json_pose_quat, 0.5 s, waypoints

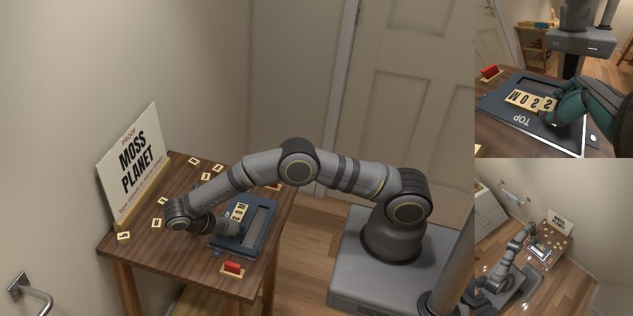R 459 43 34, 7 -65 -75, -99 1 -10, 17, tips 15 18 104, 14 57 105, 6 38 52. Base. Camera 158 845 1021, 26 -71 -66, -94 -35 1
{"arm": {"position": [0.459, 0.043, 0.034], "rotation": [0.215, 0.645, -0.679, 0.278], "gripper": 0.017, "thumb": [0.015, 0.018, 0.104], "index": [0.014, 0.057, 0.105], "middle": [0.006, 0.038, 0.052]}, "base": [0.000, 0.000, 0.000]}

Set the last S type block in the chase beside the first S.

{"arm": {"position": [0.463, 0.040, 0.026], "rotation": [0.246, 0.657, -0.668, 0.247], "gripper": 0.002, "thumb": [0.015, 0.035, 0.100], "index": [0.015, 0.042, 0.101], "middle": [0.006, 0.038, 0.053]}}
